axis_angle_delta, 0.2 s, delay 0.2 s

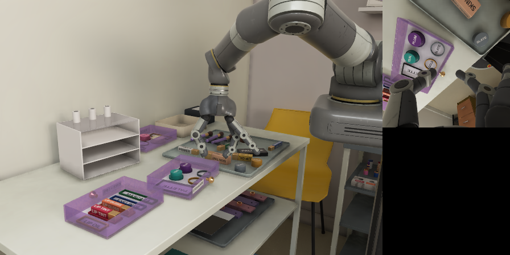R 438 96 99, -2 12 -99, -92 -38 -3, 45, tips 0 -35 175, 30 125 157, 0 33 178, -30 124 157. Base. Camera 91 1086 460, 38 -88 -26, -92 -40 1

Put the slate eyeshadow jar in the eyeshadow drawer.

position: -4.7 -8.8 -1.2; rotation: 0.14 0.29 -0.95 12.9; gripper: 4.5; thumb: 0.0 0.0 0.0; index: 0.0 -0.1 0.1; middle: 0.0 0.0 0.0; ring: 0.0 0.0 0.0
base: 0.0 0.0 0.0
